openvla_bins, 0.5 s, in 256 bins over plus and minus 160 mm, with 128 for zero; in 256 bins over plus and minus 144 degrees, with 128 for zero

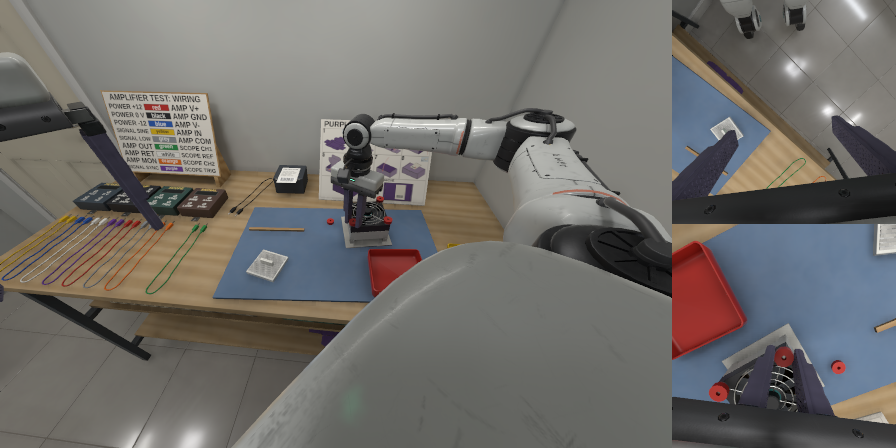R 52 -10 662, 0 73 68, -83 -38 41, 25. L -279 27 245, 0 73 68, -69 49 -53, 128. Base. Head -47 43. Camera 550, 0 -73 -68

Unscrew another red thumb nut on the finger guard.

128 128 128 128 90 93 0 128 128 128 128 128 128 255 128 128 128 128 128
